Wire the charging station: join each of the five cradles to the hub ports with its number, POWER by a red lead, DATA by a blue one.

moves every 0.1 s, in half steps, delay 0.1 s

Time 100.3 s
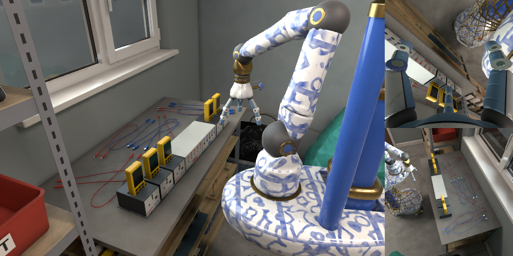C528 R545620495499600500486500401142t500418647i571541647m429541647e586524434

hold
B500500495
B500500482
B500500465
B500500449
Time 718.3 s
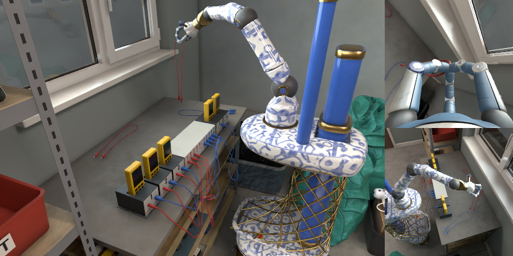C528 R479570658427557538515459590000t500494634i504503634m494506633e558535561

hold
hold
hold
hold
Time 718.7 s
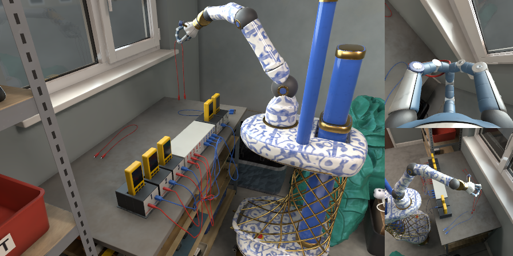C528 R479570658427557538515459590000t500494634i504503634m494506633e558535561

hold
hold
hold
hold
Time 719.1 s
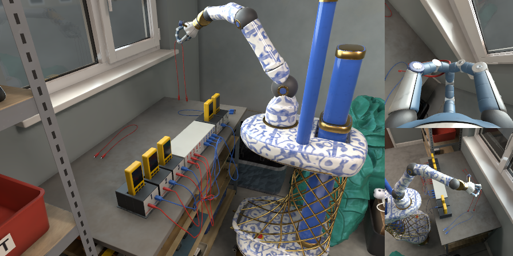C528 R479570658427557538515459590000t500494634i504503634m494506633e558535561

hold
R492500481
R480500462500498500500
R468500441500496500500
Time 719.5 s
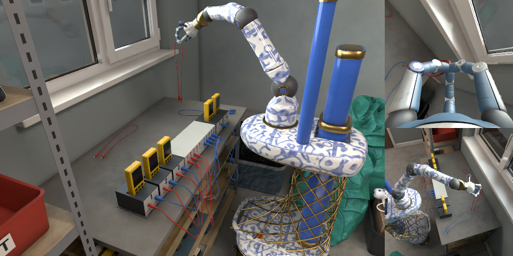C528 R478570656427557538515459590000t500494634i504503634m494506633e558534558

R460500429500494500500
R458500420500494497500
R457500419499494498500
R456502422500494500500e503492461
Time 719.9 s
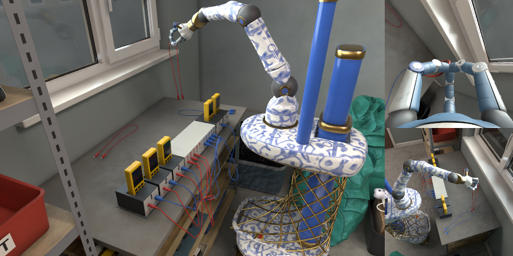C528 R469570640426558535511459591000t500494634i504503634m494506633e560531550

R458500423500494500500e500494460
R458500420500494500500
R458502420500494500500
R458500423500494500500
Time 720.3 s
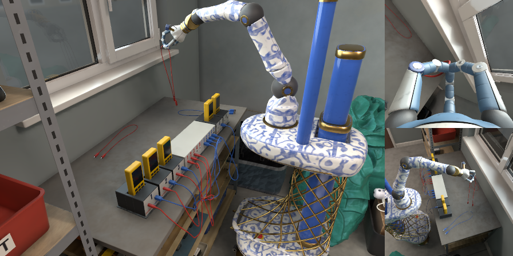C528 R459571623424557532507459591000t500494634i504503634m494506633e560530542

R458500423500494500500
R459502422500494500500
R459502422500494500500
R456504422
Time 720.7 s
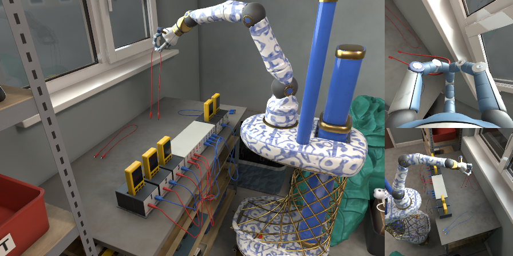C528 R450571606423557529503459591000t500494634i504503634m494506633e560530535

R455506423500496500500
R455510423500494500500e481514466
R455510426498494501500e478516466
R455510426500494503500
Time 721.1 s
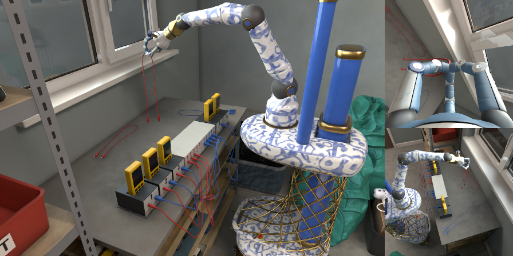C528 R440573589422557526500459591000t500494634i504503634m494506633e556532528

R456510424501494502500
R456510424
R456512424500496500500
R455512426498494501500
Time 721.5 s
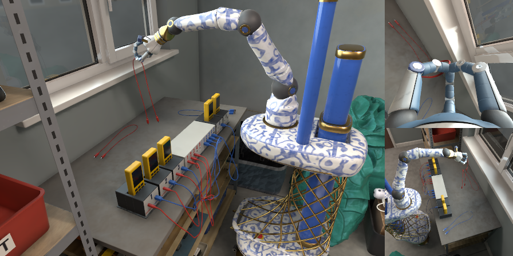C528 R430575573421557523497459591000t500494634i504503634m494506633e551537521

R455510426500494503500
R456510424501494502500
R455512423500494500500
R457518426
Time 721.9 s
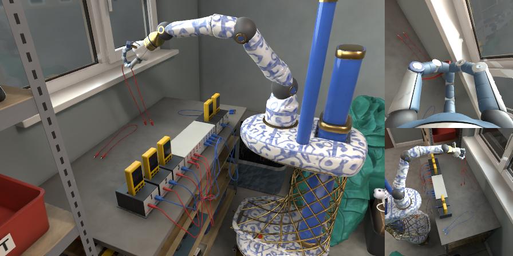C528 R420577556420556520493459591000t500494634i504503634m494506633e545543515

R462528428500496500500
R477540430
R496550440499500498500e499522459
R530546464497502497500e521500460
